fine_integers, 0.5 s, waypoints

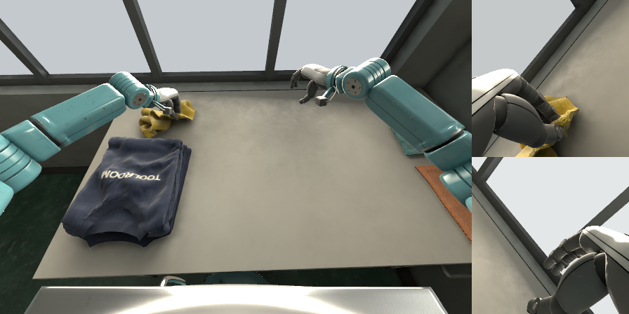R 686 -209 932, 35 14 -93, 85 37 38, 47, tips 15 16 124, 21 78 125, 4 78 125. L 674 221 848, 11 -3 -99, -96 24 -12, 2, tips 14 -37 125, 19 -54 126, 4 -54 126. Base. Head 0 55. Camera 158 0 1306, 57 0 -82, 0 -100 0
68596,-20876,93201,15913,24116,4666,4670,1468,1629,12446,2124,7778,12534,442,7820,12511,67429,22083,84759,-18821,24184,-1417,191,1405,-3690,12543,1911,-5383,12588,388,-5378,12595,0,0,0,14,9586

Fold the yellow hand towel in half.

64402,-23952,92831,13355,25413,5858,4656,1537,1694,12446,2134,7809,12495,444,7816,12509,68934,15026,91168,-18435,23658,-2485,0,1768,-6235,11548,1943,-3918,11900,471,-4530,12203,-4,5,0,32,9568
